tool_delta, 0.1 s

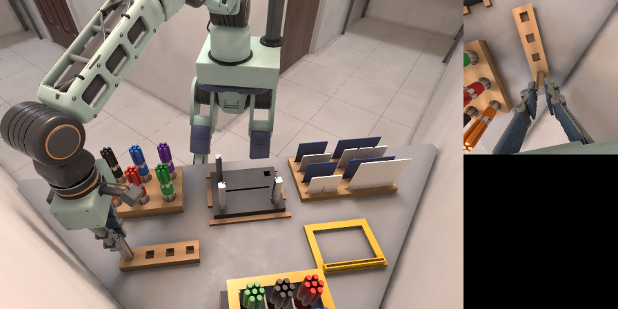R -230 506 247, 0 100 0, 11 0 -99, 15. Base. Camera 625, 0 73 68, 100 0 0

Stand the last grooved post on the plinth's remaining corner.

R500499480500500499485 B500500500
